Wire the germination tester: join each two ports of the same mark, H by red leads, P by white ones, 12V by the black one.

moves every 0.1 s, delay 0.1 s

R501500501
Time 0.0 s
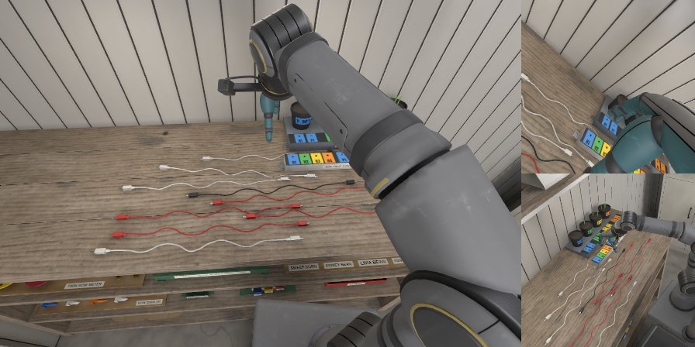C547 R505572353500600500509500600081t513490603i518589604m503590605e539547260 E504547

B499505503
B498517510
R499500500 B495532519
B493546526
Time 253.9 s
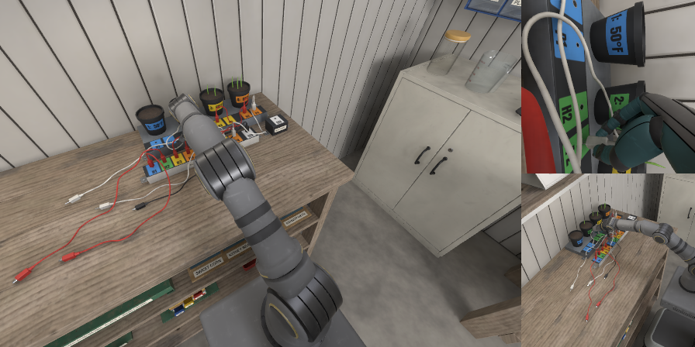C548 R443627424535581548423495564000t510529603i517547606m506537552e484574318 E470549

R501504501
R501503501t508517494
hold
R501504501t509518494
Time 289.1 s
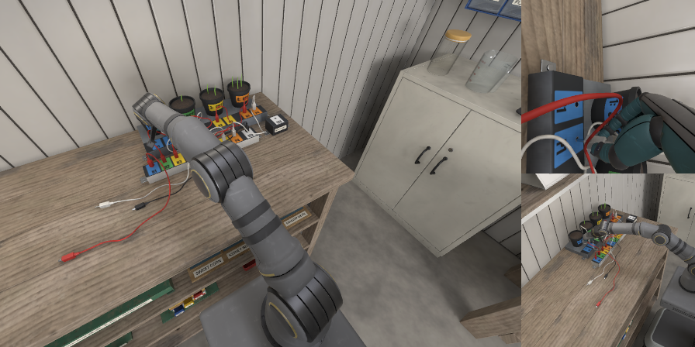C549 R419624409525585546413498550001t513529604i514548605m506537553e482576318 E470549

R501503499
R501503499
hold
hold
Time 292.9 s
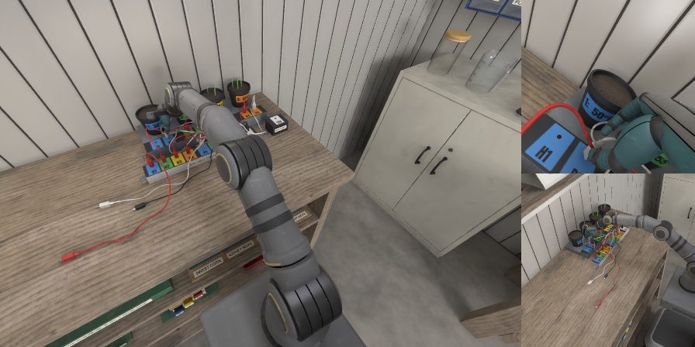C549 R419622410474596497450489586011t513523604i513556605m505537564e491578326 E470549

R500500500t500502500i500498500
Rt500504500i500496500
R500501500
Rt500504500i500496500
R500502500t500504500i500496500
Rt500504500i500496500
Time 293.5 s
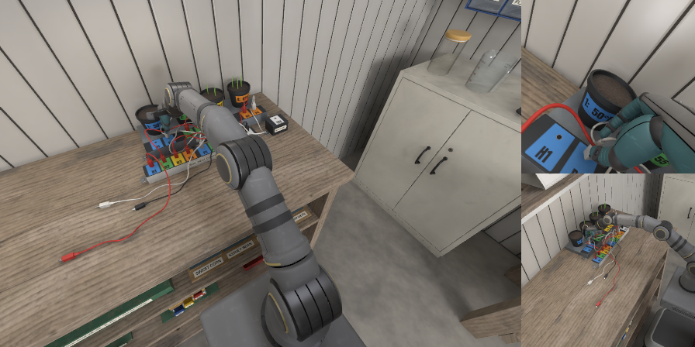C549 R419622410474596497450489586005t513526604i513552605m505537562e491578326 E470549

R500503500t500504500i501495500
R500504501t500504500i501495500
R500505501t500505500i500498500
Rt500504500i500500499
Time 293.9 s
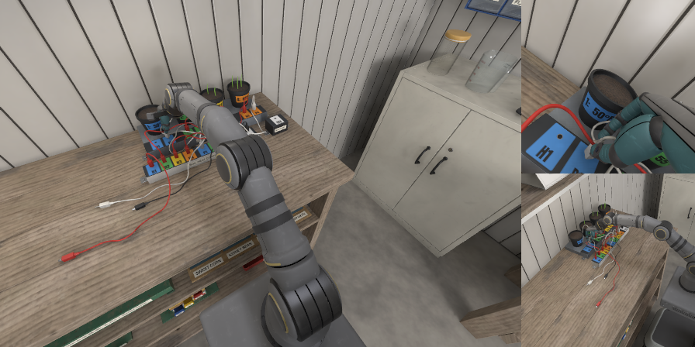C549 R419622410474596497450489586001t513529605i514548606m505537562e491578326 E470549

Rt500506498i501494498m500500499
R500506501t500508497i501490497m500500497
hold
R500505501m500500497
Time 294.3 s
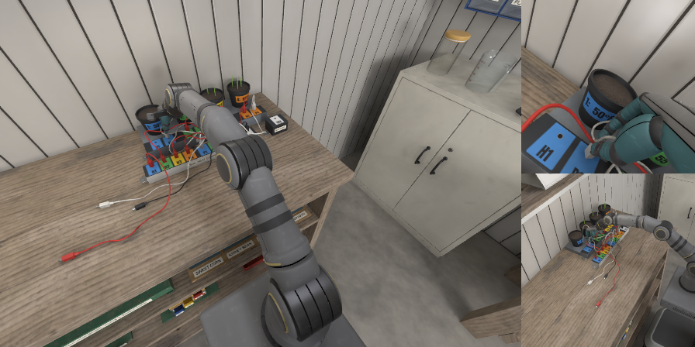C548 R419623410473596497450489586000t513530605i513548606m505537561e491578326 E470549

Rm500500497
hold
Rm500500497
R500502501
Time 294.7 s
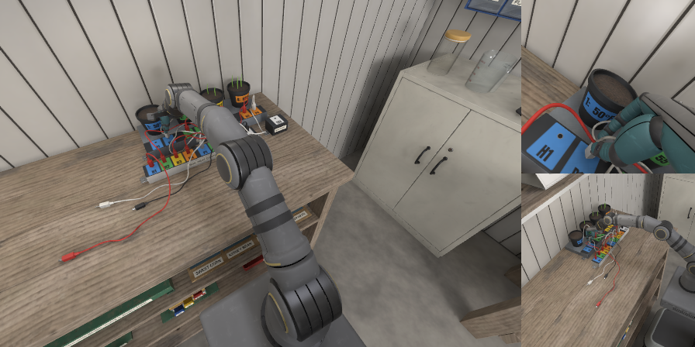C548 R419623410473596497450489586000t514530604i513548606m505537558e491578326 E470549

R500498501m500500498
R500497501m500500498
hold
R500499501
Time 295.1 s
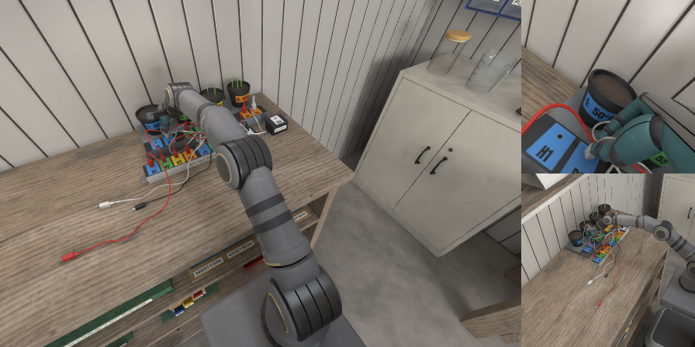C549 R419622410474596497450489586000t514530605i513547606m505537556e491578326 E470549

R500501501
hold
R501502501
hold
hold
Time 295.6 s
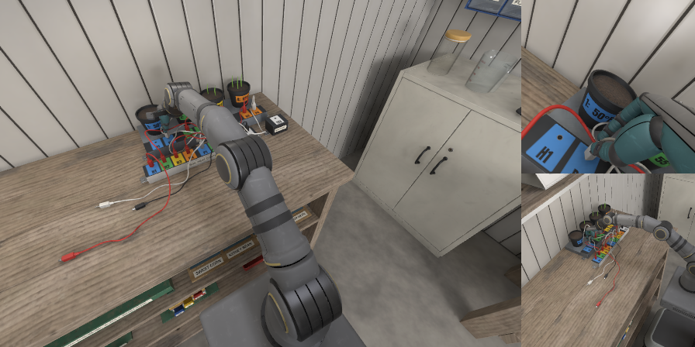C549 R419622410474596497450489586000t514530604i514546606m505537555e491578326 E470549

hold
R500500501
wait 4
R502501501
R502501502
R502503502
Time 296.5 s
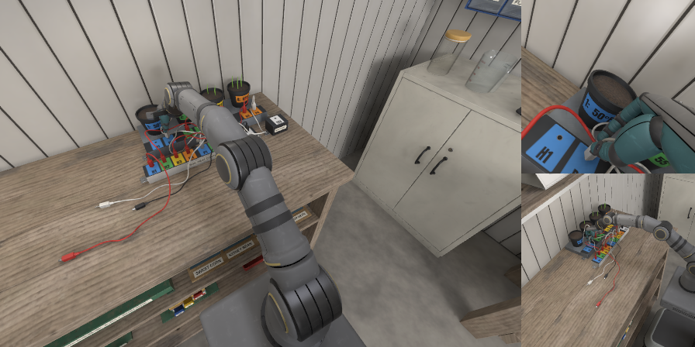C549 R419622410474596497450489586000t514530604i514546605m505537555e491578326 E470549

R502506502
R501509502
R501512502
R501515502
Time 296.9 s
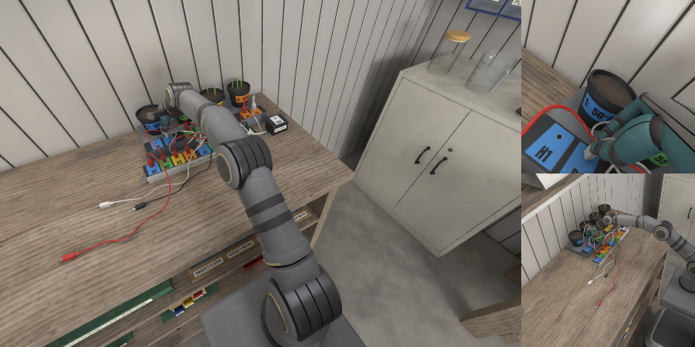C548 R419622410473596497450489586000t515531604i514546605m505537555e491578326 E470549

R501516502
R501518502
R500518502
R500518502
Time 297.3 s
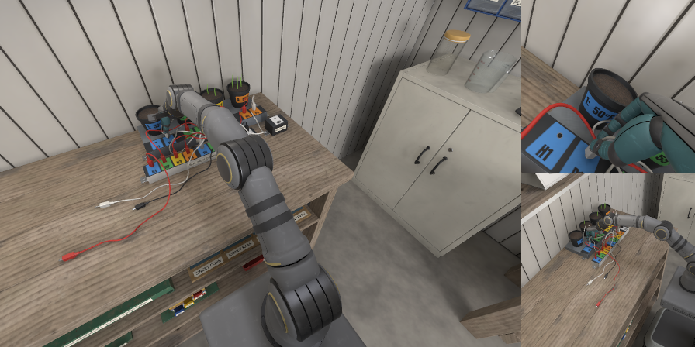C548 R419623411473596498450488586000t516532604i514546606m505537554e491578327 E470549

R500516502
R501512502
R501507502
R501506502
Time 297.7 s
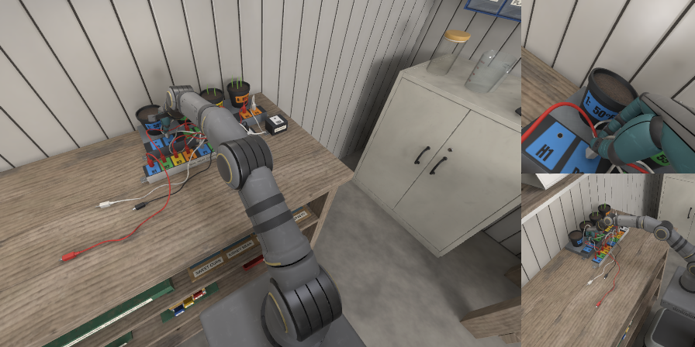C548 R419623411472596498450487586000t518533603i514546605m505537554e491578327 E470549

hold
hold
hold
R502505502
R502503502
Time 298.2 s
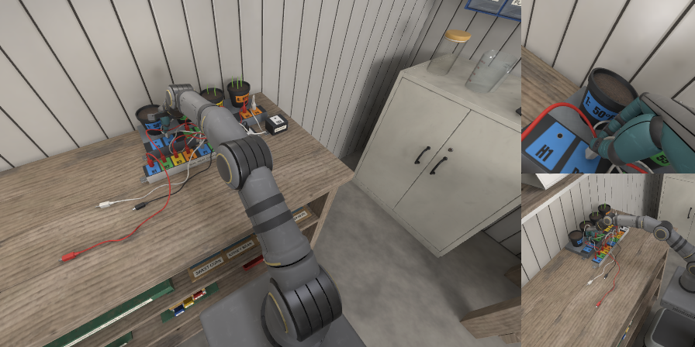C548 R419623410473596497450488586000t517532604i514546605m505537554e491578326 E470549

R503503502
R504503502
R504506502i501493498
R504509502
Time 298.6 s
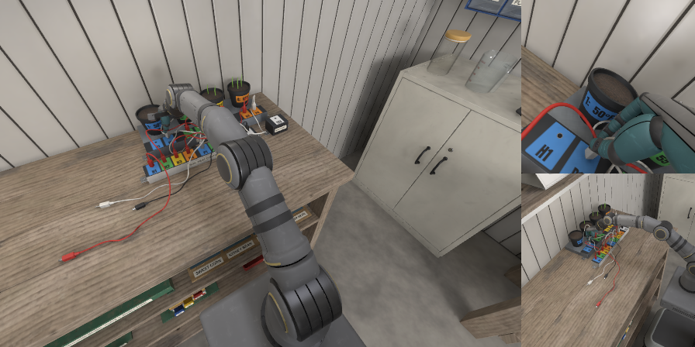C548 R419623410473596497450489586000t517532604i514546605m505537554e492578326 E470549

R504512502
R503515502
R503517503
R503520503
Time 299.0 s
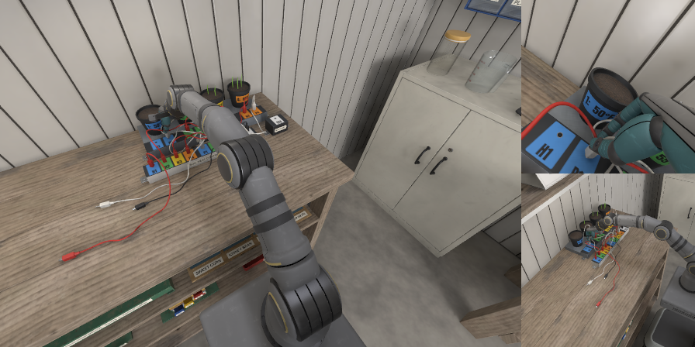C548 R419623410473596498450488586000t518533604i514546606m505537554e492577326 E470549

R503522503
R503523502
hold
R502522502
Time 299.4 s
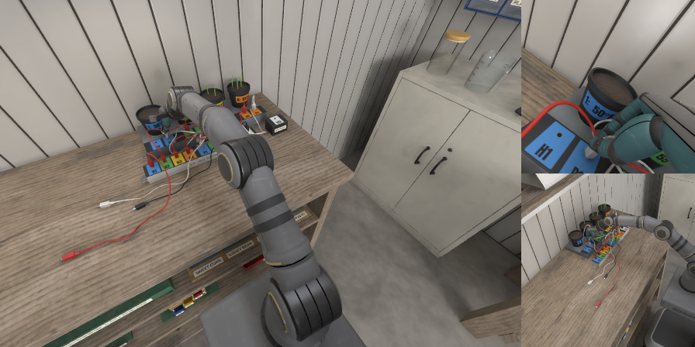C548 R419624411472596499450487586000t518533603i514546606m505537554e492578327 E470549

R503516502
R503511502
R503510502
hold
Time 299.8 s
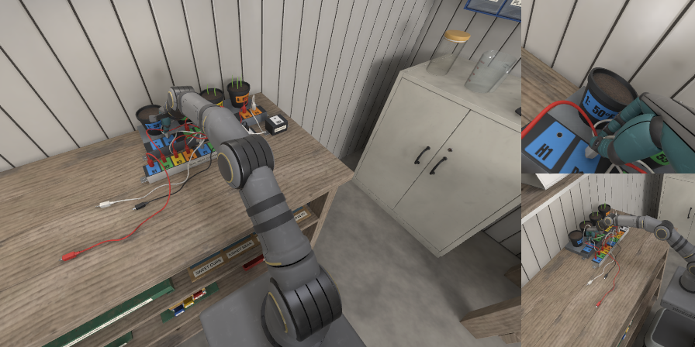C548 R419624411472596498450487586000t519533603i514546606m505537554e492578327 E470549

hold
hold
R503507502
R503503502
R504503502
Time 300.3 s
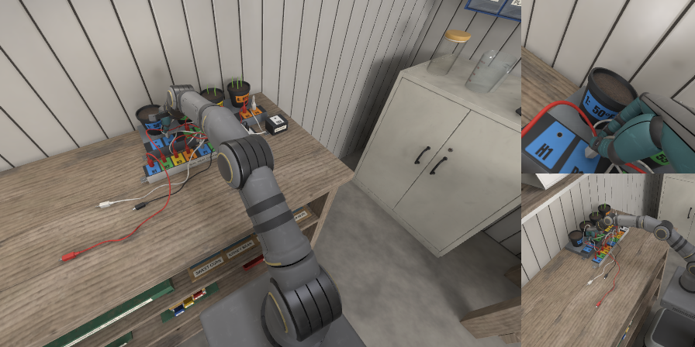C548 R419623410473596498450488586000t518533603i514546606m505537554e492577326 E470549

R505504503
R505507503
R505510503
R505513503
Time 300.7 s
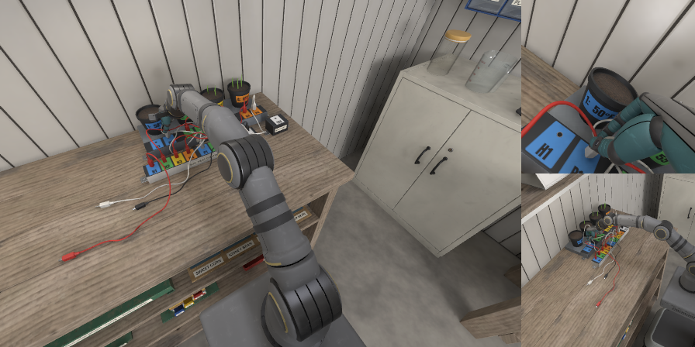C548 R420623410473596497450488586000t518533603i514546606m505537554e492577326 E470549

R504516503
R504520503
R504523503
R504524503
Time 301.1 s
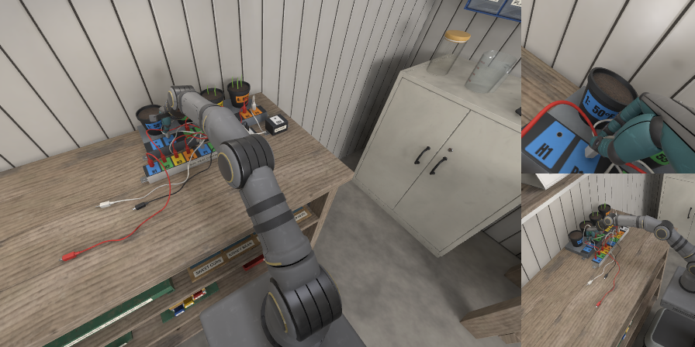C548 R419624411472596498450487586000t519534603i514546606m505537554e492577327 E470549

R504526502
hold
R504525501
hold
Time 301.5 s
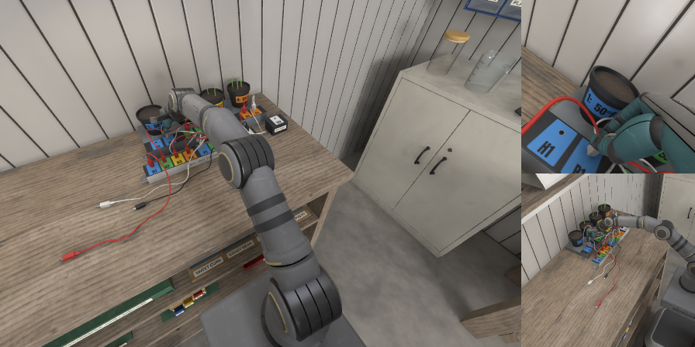C548 R419627411472596498450488586000t521535603i513550607m505537554e492577327 E470549

R504509502
R504508504
R504508505
R505508505
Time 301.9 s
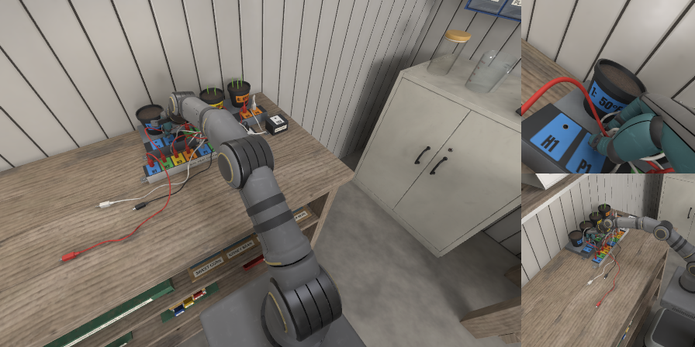C548 R419628410473596497450488586000t521534603i513549606m505537553e492578327 E470549

R507508504
R506508503
R506506503
R505501503
R505495503
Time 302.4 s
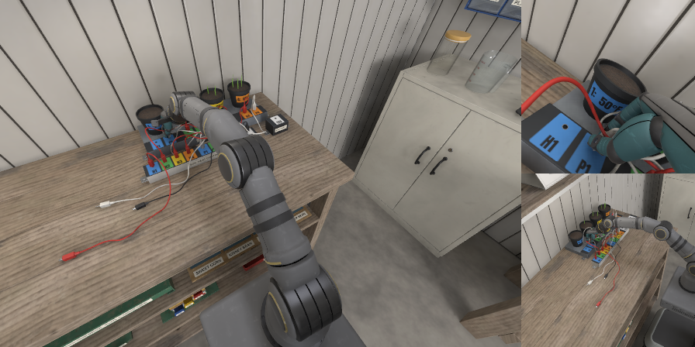C548 R420628410473596497450488586000t521534603i513548606m505537554e492578327 E470549

R505494503
hold
hold
hold
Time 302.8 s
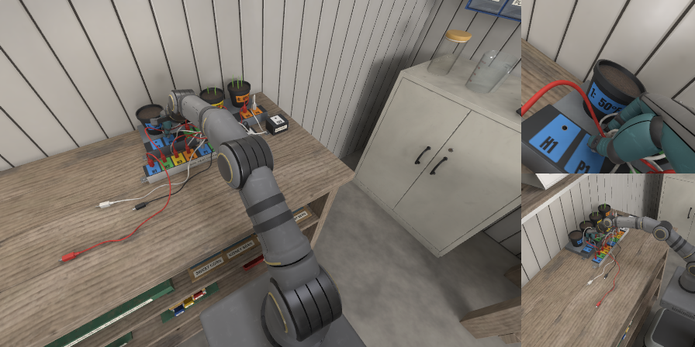C549 R420627410473596496450489586000t521533604i513548606m505537554e492578326 E470549

R503498502t493505499
R501499501500500500500t493502499i501494497m500500502
R501496501t492495500i500502499m500500504
R501491500t492491500i499507499m500499507
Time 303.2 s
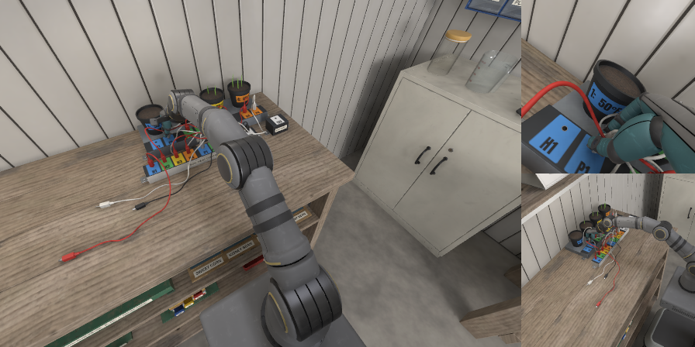C549 R419627410474596496450489586000t520532604i513548606m505537554e492578326 E470549

R502486500t492491500i499508499m500500507
R502483500501500500500t493493500i499507500m500500506
R501487500
R500491500t499499500i500501500
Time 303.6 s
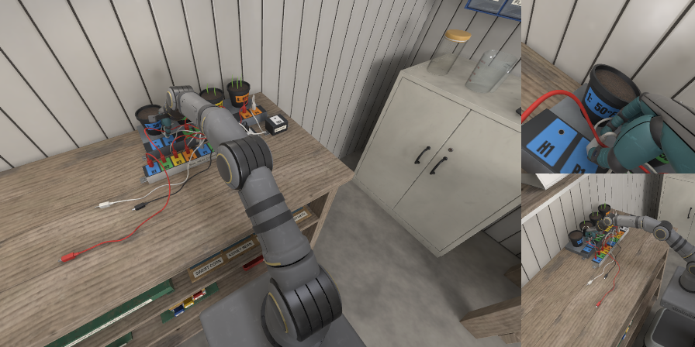C549 R419624410474596497450489586010t513523604i513555605m505537561e492578326 E470549

Rt501501500
Ri500499500
hold
hold
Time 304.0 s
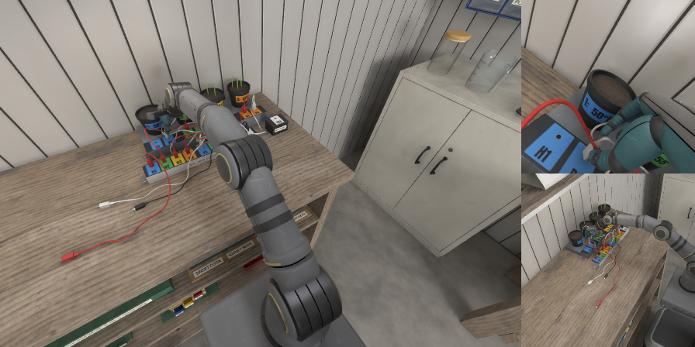C549 R419622410474596497450489586011t512522604i513556605m505537563e492577326 E470549

hold
hold
R500501500
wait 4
R500494500500509500500
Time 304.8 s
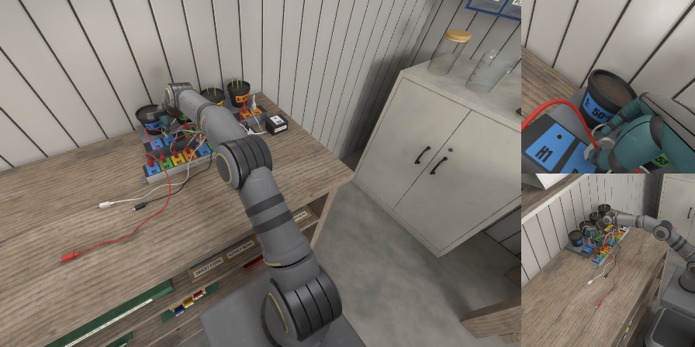C549 R419622410474596497450489586011t512523604i513556605m505537563e492577326 E470549

R500489500500519500500
R496486501500529500500
R493487503500536500500
R492493507500541500500
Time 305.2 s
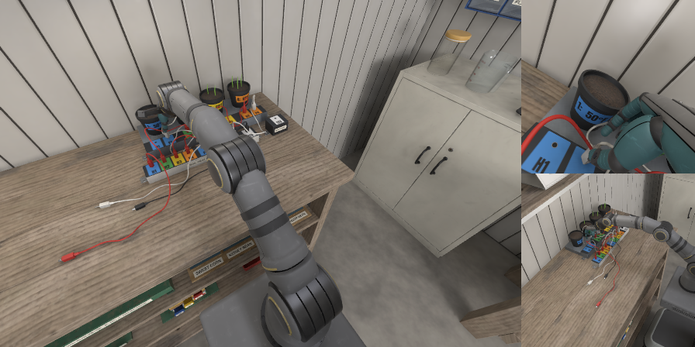C549 R419620410474596502468489594011t512523604i513556605m505537563e488575322 E470549

R492499509501543500500
R494506507501533500500
R496511503
R498510500
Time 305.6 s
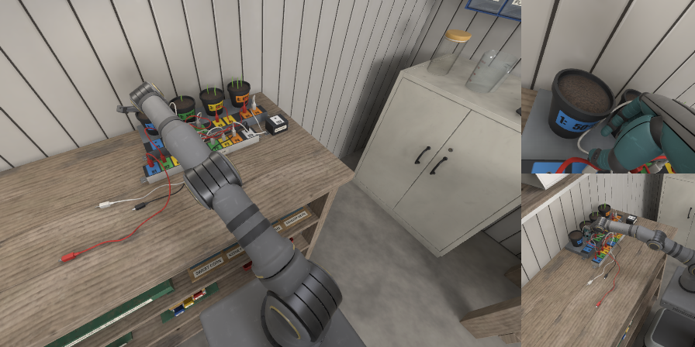C549 R417620413477597512508490599011t512523604i513556605m505537563e477583319 E470549

R500507499
R503504496
R505502493
R509501491
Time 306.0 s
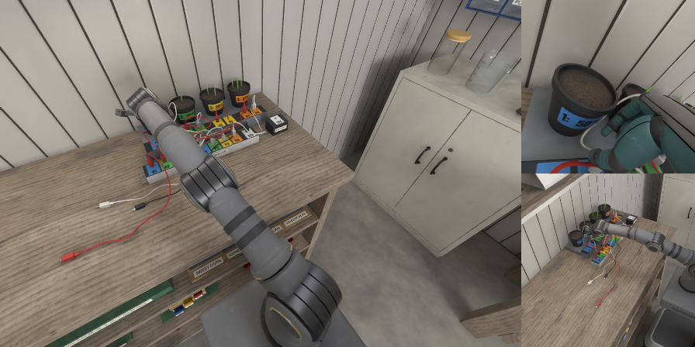C549 R416622412477596513512489599011t512523604i513556605m505537563e475585319 E470549

R511500491
R509500494
hold
hold
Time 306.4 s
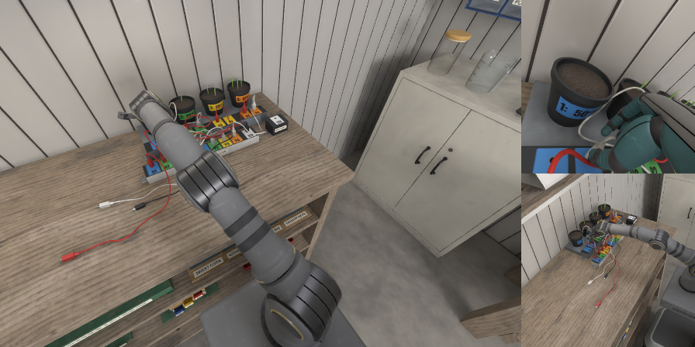C549 R419622410477596514512489599011t512523604i513556605m505537563e476578315 E470549

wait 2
R502498500t500502500i500497500
Rt500504500i500495500
Rt500504500
Rt500504500i501495500
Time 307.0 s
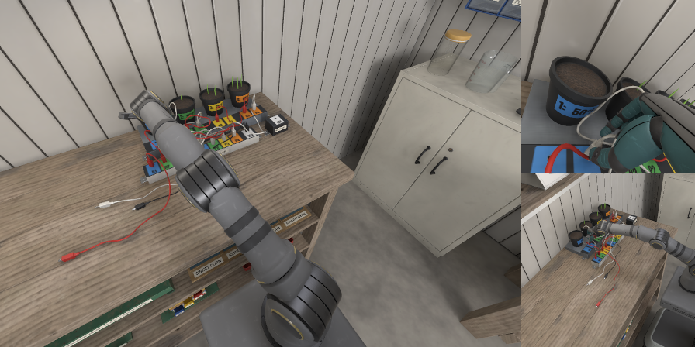C549 R419622409477596513512489599007t513525604i513553605m505537563e477577314 E470549

R501500500t500504500i501495500
R501501500t500504500i501495500
R501503500t500504500i500495500
R501504501t500504500i500495500
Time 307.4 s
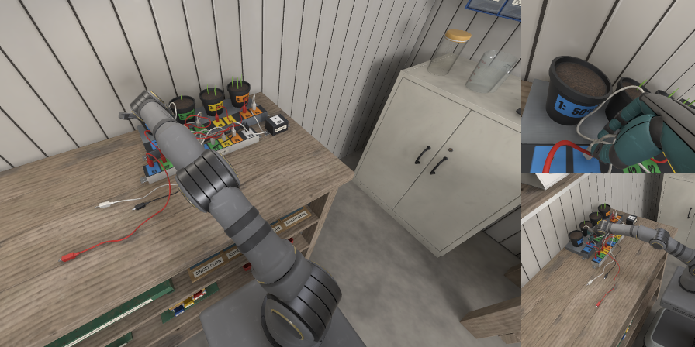C549 R420622409477596513512489599000t513529604i514548606m505537563e477577314 E470549

Rt500505500i500499500
Rt500504499i501494498m500500499
Rt501509497i502488496m500500497
Rt500510497
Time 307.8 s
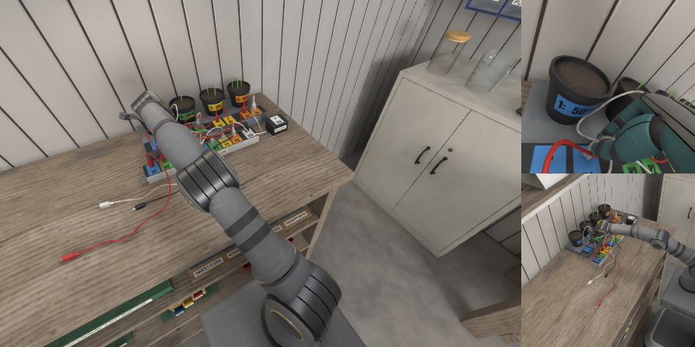C548 R420623410477596514512489599000t513530605i514545606m505537562e477577314 E470549

Rm500500497
Rm500500497
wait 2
R500504503m500500497
R500506503
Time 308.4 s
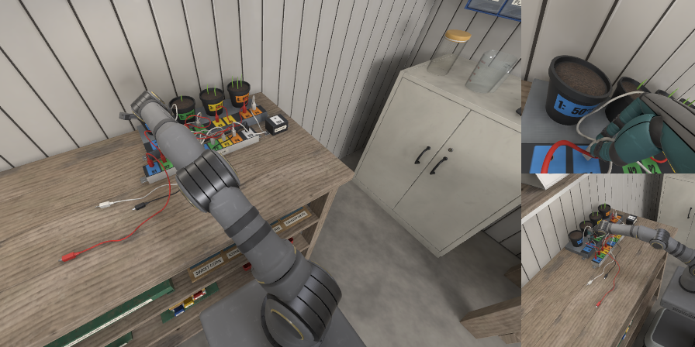C548 R420623410477596513512489599000t513529605i514543605m505537558e477577314 E470549

R500508503
R501511502
R500514502
R500517502
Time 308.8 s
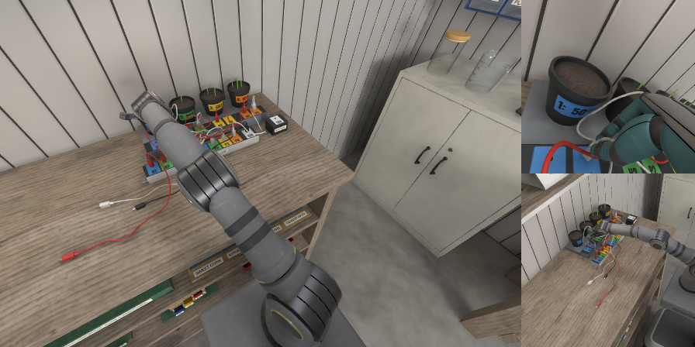C548 R419623410477596514511489599000t513529605i514543605m505537555e477578315 E470549

R500519503
R500520503
R500517502
hold
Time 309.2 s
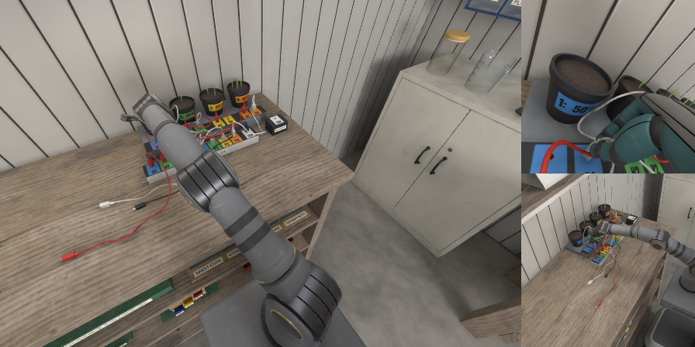C548 R419624410476596514512489599000t514529605i514543605m505537555e476578315 E470549

hold
R499512502
R500507502
hold
R500507502
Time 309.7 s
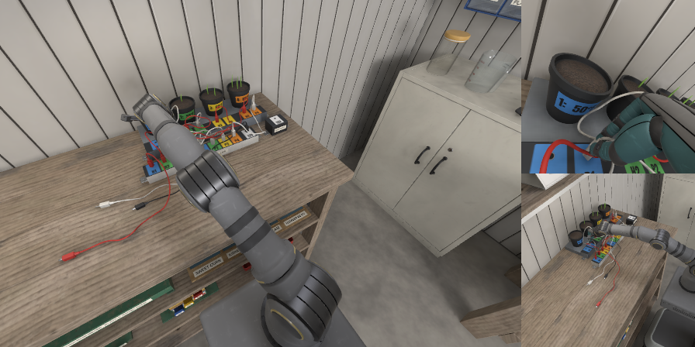C548 R419624410476596514512489599000t514529605i514543605m505537555e476578315 E470549

R500507502
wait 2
R500504501m500501499
R500501500500500500500t500507498i501497499m500500501
Rt499499499i499507500m500500504
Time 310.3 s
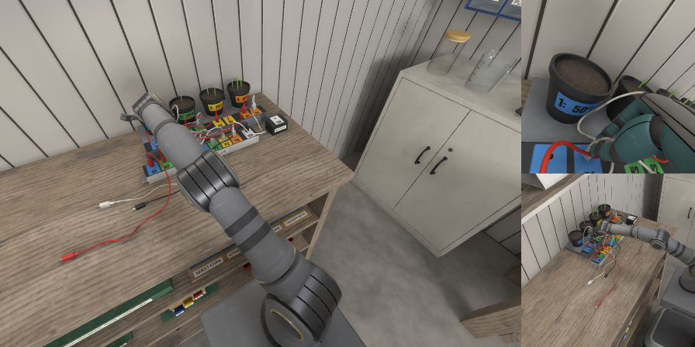C548 R419624410477596513512489599000t514529605i514543605m505537555e476578315 E470549

R500500500t499493499i499513500m500499507
Rt499492499i498514499
R501498500t499491500i499511499m500500502
R503493497t500495500i500505500m500500502
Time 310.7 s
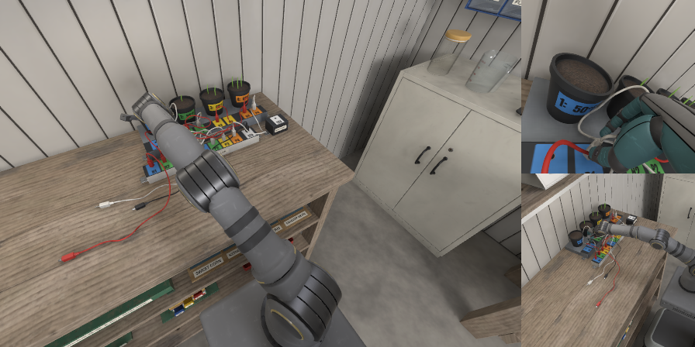C549 R420624410477596513512489599010t513523604i513555605m505536561e477577314 E470549

R505487494t500499500i500501500m500500501
R504482493
R502479491
R497472482500499501500
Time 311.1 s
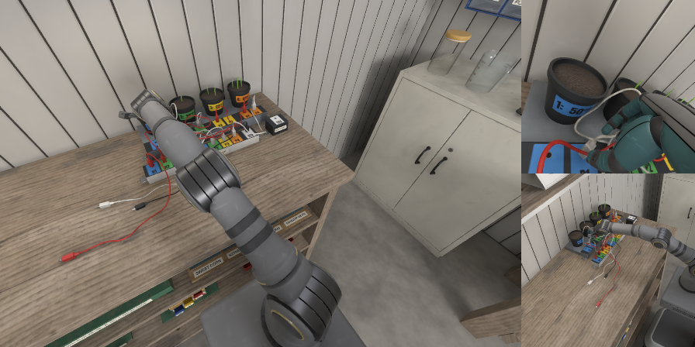C549 R421620408476596514512489599014t513521604i513558605m505536562e478575312 E470549

R492467469499498501500
R486468452498496503500
R482474439497493505500
R480483430497490507500
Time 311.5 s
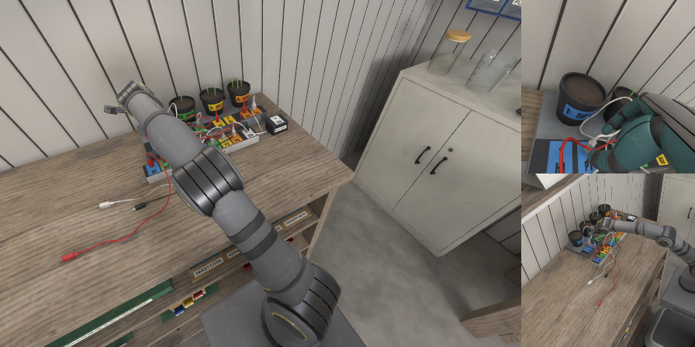C549 R417611398474596512509490599014t513521604i513558605m505536562e479569307 E470549

R480491427496488508500
R479497425496487509500
R479500425495487509500
R478500425495487509500
